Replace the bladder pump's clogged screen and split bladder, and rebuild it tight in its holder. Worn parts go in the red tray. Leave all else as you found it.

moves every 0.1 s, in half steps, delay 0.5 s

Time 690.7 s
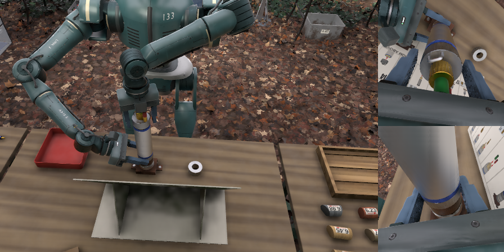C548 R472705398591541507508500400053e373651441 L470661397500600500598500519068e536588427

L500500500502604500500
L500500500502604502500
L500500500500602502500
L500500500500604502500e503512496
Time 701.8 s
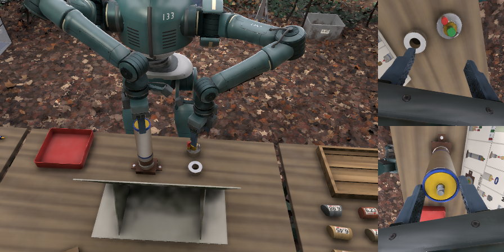C548 R469665397499600500521500402052e409585435 L520689407500600500558500581076e584613439

R500500500
hold
hold
hold
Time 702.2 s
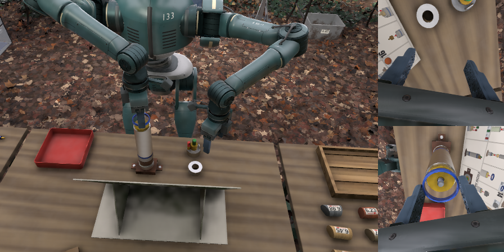C548 R469658397499600500521500402052e408583436 L529683395500600500558500581076e586612441

R483484510 L474488501
R464470520e463476525 L448474502
R438472534e438472536 L422460503e454470465
R419482546e418476542 L410454503e441466461
R409492551e409484547 L402452502e435468461
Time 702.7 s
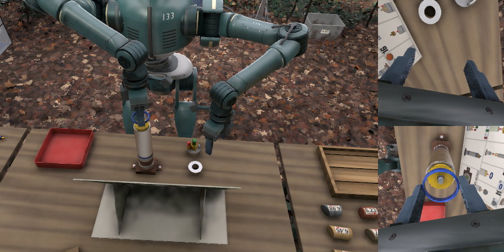C548 R469657397499600500521500402052e408583437 L529683394500600500558500581076e586612441

R407502551e411492549 L400452504e431470464
R411522549e417504546 L402450504
R419542544e424514539 L402450504
R432566536e434536518 L402452504
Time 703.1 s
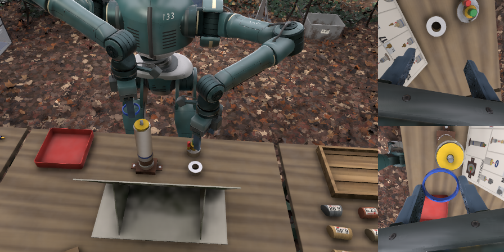C548 R459652402500600500521500402052e401579441 L517676395500600500558500581076e580609437

R449584528e441554499 L404452503
R464596520500500500500e454568483 L414458502
R475600513e463574476 L428464503
R487604508e478578468 L446472502
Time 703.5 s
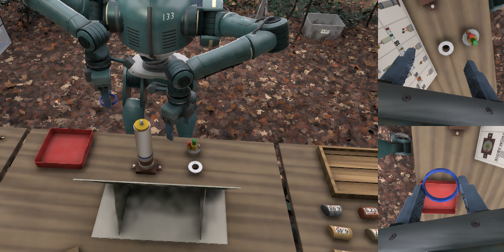C548 R440654413500600500521500402052e382577451 L496666396500600500558500581076e565602429

R493606505e486582467 L464482500
R498606500e498576466 L482492498
R500604498e500578470
R500602500500500498500e503574475 L500500500
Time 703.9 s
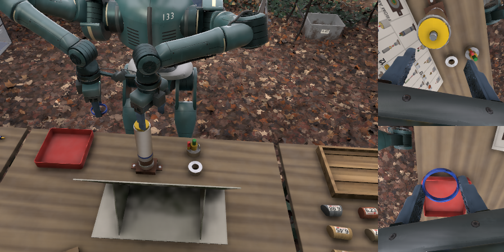C548 R430673419500600500521500402052e369588452 L476656397500600500558500581076e548597425

R500600500e502574482
R500586500e506568485
R500570500e509556489
R500550500
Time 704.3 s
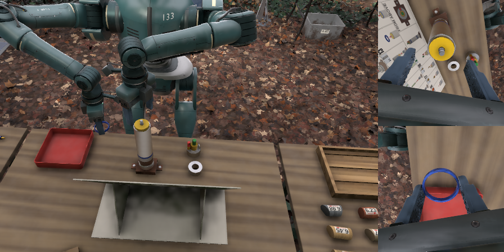C548 R428696420500600500521500402052e366605445 L469653397500600500558500581076e539595424

R500532500
R502514500
R500504500
hold
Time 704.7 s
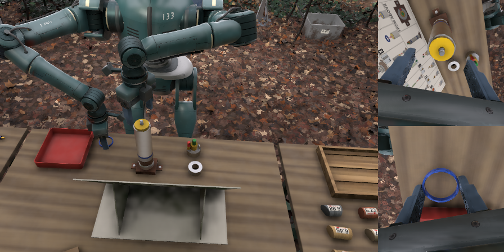C548 R428716420500600500521500402052e367621441 L469653397500600500558500581076e539595424

hold
R500502500500500500515 L500520502500498500492
L498542502
L498558502
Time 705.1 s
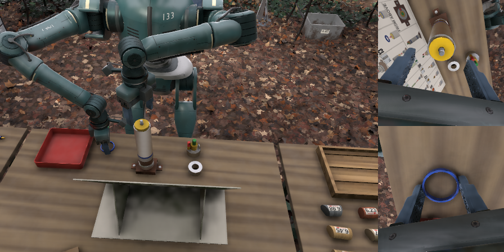C548 R428722420500600500521500402052e368626440 L469653397500600500558500581076e540595424

L498562502
R498500500 L500560502
R498496500 L500554500
R498478498 L500542500
R498456496 L500528500500500500460
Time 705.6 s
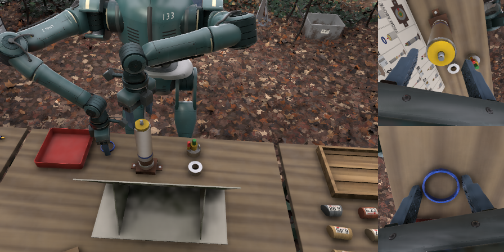C548 R428722420500600500521500402062e368626439 L469657397500600500558500582068e540596423

R488436485 L500512500500500500460
R477426473 L500504500500500500460
R465424464 L500500500500500500460
R461426458 L500500500500500500490
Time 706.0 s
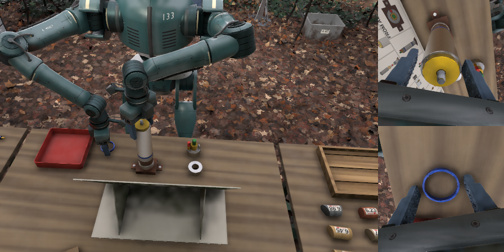C548 R428722420500600500521500402067e368626440 L469670398500600500558500582068e539602421

R458430455e481464526 L502500500500500500490
R458432455498500502500 L502500500500500500490
R461436456
R463444460 L500498500
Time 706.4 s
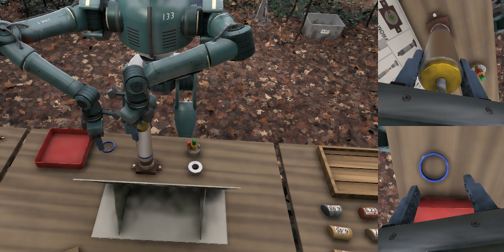C548 R425707416501600500521500402067e364620443 L469673398500600500558500582053e539604420

R470456467 L500486500
R479468476 L500470500
R489482489 L500446500
R496494497500500500500 L500430500
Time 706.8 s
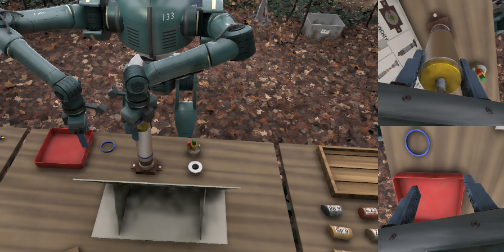C548 R416692407500600500521500402067e360612449 L469674398499600500558501582053e540604421

L498418498
L498416498
L500416500
L500418500
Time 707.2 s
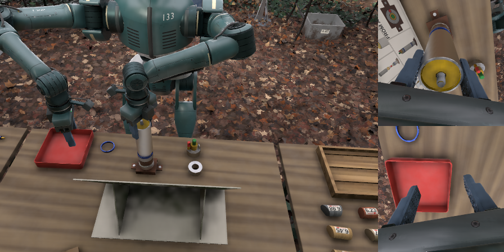C548 R410683400500600500521500402067e358610452 L469670398500600500558500582053e539603421

L500420500
L500424500
L500438500
L500454500
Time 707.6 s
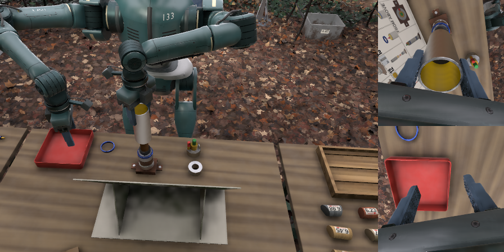C548 R410683400500600500521500402067e358609452 L469655397500600500558500582053e540596423

L500474500
hold
hold
L500498500
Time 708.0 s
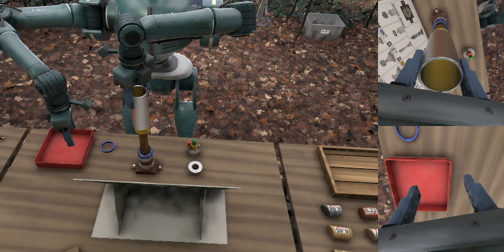C548 R410683400500600500521500402067e358609452 L469637398500600500558500582053e539590426

R504498502 L502496502
R524488499 L521482504
R550474498 L543470507
R574462497 L572472510
R590454497e556466459 L592482513
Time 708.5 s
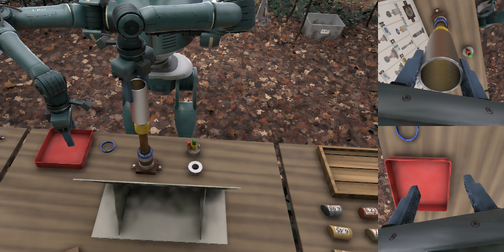C548 R410683400500600500521500402067e358609452 L469632398500600500558500582053e538587428

R596452497 L605490516
R598450496 L607494517
R598450496 L605496518e587510540
R598450496 L605496518e584512544
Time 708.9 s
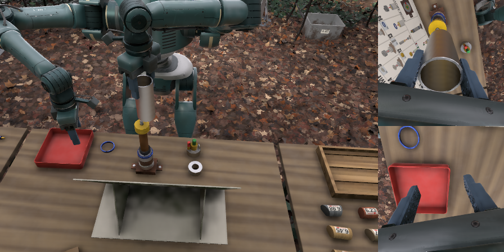C548 R417680400500600500521500402067e361608449 L475629399500600500558500582053e542586429

R596452497 L607498517e580520545
R594452497 L607498515e576524547
R584458496 L605498516e570528550
R572464497 L603500518e565530553
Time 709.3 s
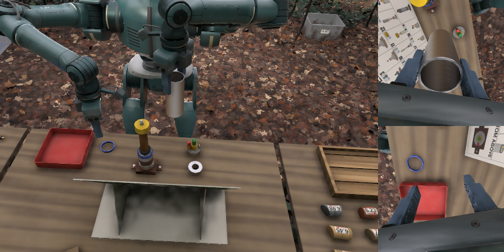C548 R438669399500600500521500402067e374601440 L498627402500600500558501582053e561587434

R554474498 L601514516e561538553
R536480498 L594532515e557544552
R518490498 L574560511e548548545
L552582510
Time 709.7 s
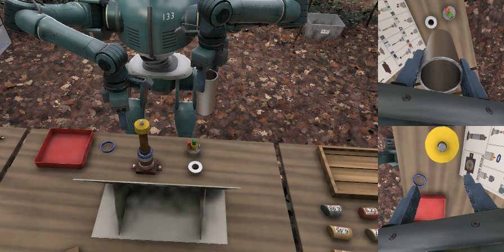C548 R458658397500600499521500402067e391596434 L521628405500600500558501582053e579592444

R498500500502500500500 L527596507
L510600503
L502602502
L500602502502500500500
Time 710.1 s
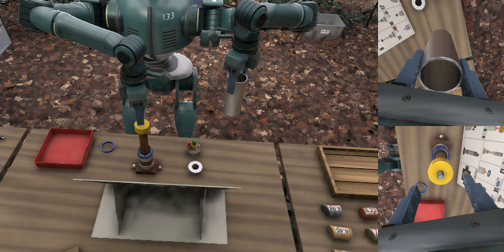C548 R469653397500600499521499402067e402593432 L542633408500600499558501582053e593600456

L498602502
L498602502e502524496
L500600502e499518494
L500596502e499518492
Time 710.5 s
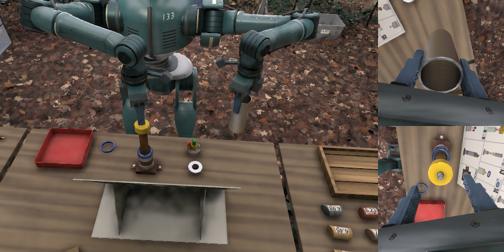C548 R469653397500600500521500402067e403593431 L548655409500600499558500582053e599610462

L500584502e494516487
L500568502e492516485
L500546500
L500528500
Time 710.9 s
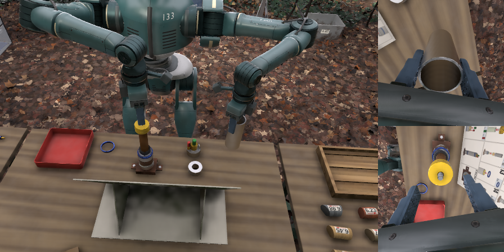C548 R469653397500600500521500402067e403593431 L547678409500600500558500582053e601617461

L498512500
hold
L500508500
hold
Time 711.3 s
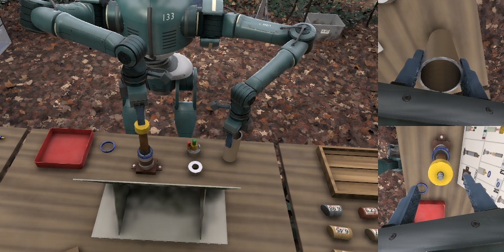C548 R469653397500600500521500402067e403593431 L547696409500600500558500582053e600621459

R500504500500500500493 L500510500500500500515
R502524498
R502544498 L500506500
R500556500
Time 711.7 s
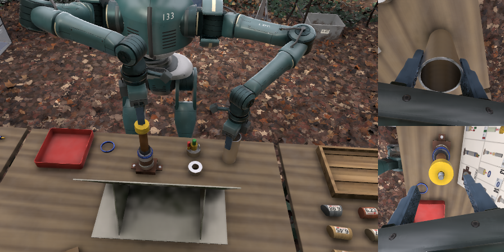C548 R469653397500600500521500402067e403593431 L547697409500600500558500582053e600622458

R500558500
R500546500
R500530500500500498460e500506496 L500494500
R500516500500500498460 L500470500
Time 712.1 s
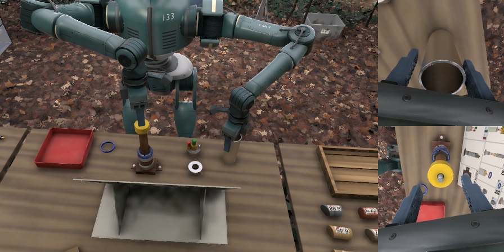C548 R469657397500600500521500402060e402594431 L547699409500600500558500582068e599622458

R500504500500500500460 L500446498500504500487
R500500500500500500460 L498436498500524500500
R500498500500500500490 L498440498500546500500
R500500500500500500490 L493456495500570500500
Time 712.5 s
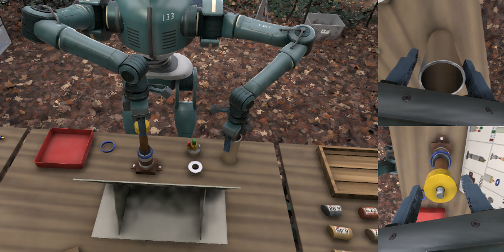C548 R469667397500600500521500402060e402599429 L547699409500600500558500582068e599622458

R500500500498500500490 L489470491502586500500
L486478488502594502500
R500496500 L486480486500596502500e490488485
R500488500 L484480488500596502500e490486485
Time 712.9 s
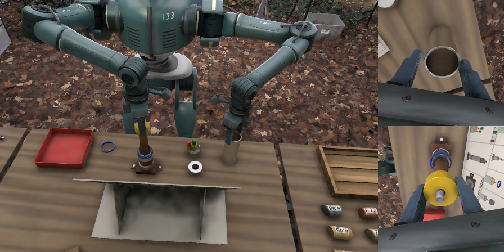C548 R469669397500600500521500402044e402599429 L547688409500600500567500574055e600620460

R500478500 L484480486500596500500e490492483
R500464500 L482482486500598500500e490492483
R500454500 L482484486500598502500e488490483
R500454500 L482484486500596502500
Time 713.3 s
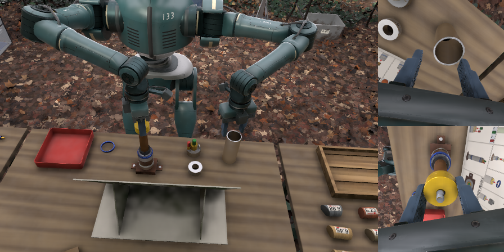C548 R469669397500600499521499402044e402599429 L545681407500600500596500528055e599618458

R500464498 L482484484500596502500
R500480500 L482484484500596502500
L484484486500596500500
L484486488500596500500e488490485
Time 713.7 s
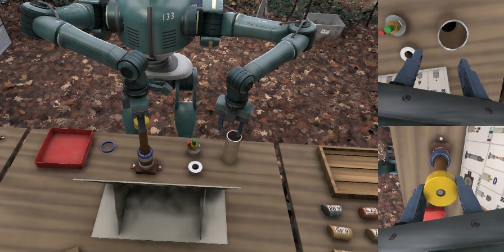C548 R469663397500600499521499402044e402597430 L541677404500600500587500450055e597616455

L484488486500596502500
L484488488500596502500
L487490490500596500500
L487490490500598500500
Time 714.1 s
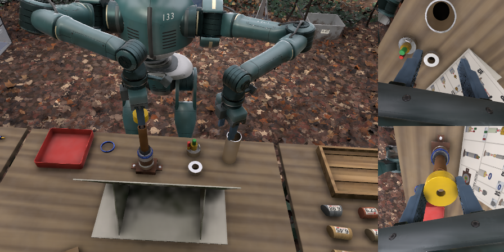C548 R469656397500600499521499402044e402594431 L538674401500600500541500409055e594615451

L489490489500598502500e488494487
L489492489500596502500
L489492491500596500500
L491494493500596500500
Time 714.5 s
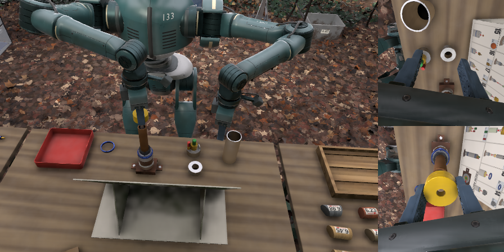C548 R469657397500600499521499402044e402594431 L534671398500600500462500407055e591613447

L493494493500596502500
L493494493500596502500e493498493
L493496495500590500500e493498493
L496498497500558500500
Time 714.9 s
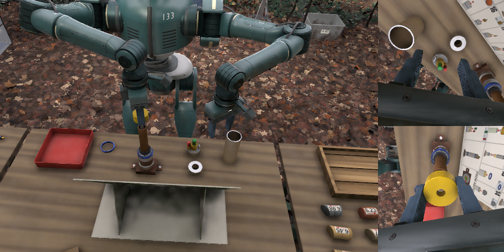C548 R469657397500600499521499402044e402594431 L531669396500600500411500455055e589613445

hold
hold
hold
R479484492500504500500 L476494501500508500500
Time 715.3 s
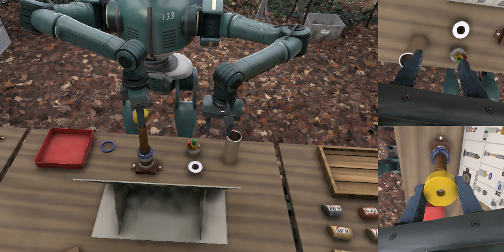C548 R469657397500600499521499402044e402594431 L530667395500600500401500516055e588614443

R454470485500508500500 L448486502500516500500
R425470477500508500500 L422480503500520500500
R406480471500508500500 L410478505500520500500e442476457
R395490466500510500500 L402476506500518500500
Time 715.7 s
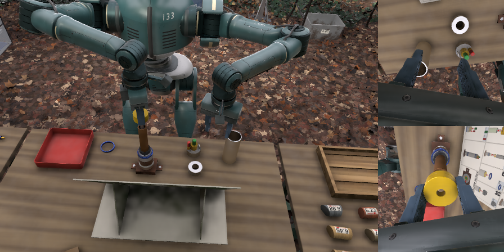C548 R469657397500600499521499402044e402594431 L529667394500600500409500541055e587614442

R393500466500510502500 L400474504500518500500
R393512466500510502500e442512523 L398474504500520500500
R397528468500510500500e448516520 L400476504500520502500
R410550470500510500500 L400474506500520502500
